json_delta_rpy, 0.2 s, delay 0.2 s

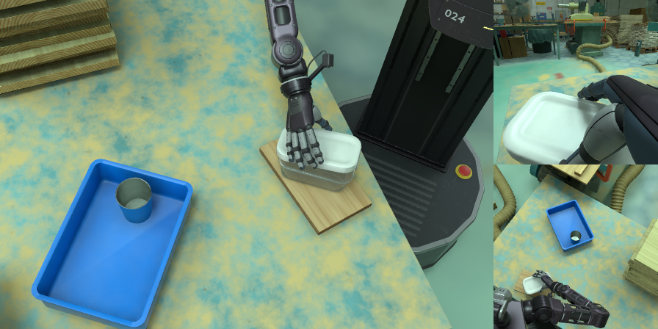R 289 -165 658, 7 71 -70, 98 9 20, 81, tips 8 -9 103, 18 94 102, 2 98 105, -13 114 89, -32 104 71. Camera 993 -64 1719, -47 -18 -86, -43 90 5

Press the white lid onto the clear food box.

{"arm": {"position": {"x": -0.7, "y": 3.6, "z": -4.4}, "rotation": {"roll": -0.2, "pitch": 0.1, "yaw": 0.0}, "grip": 0.96}}
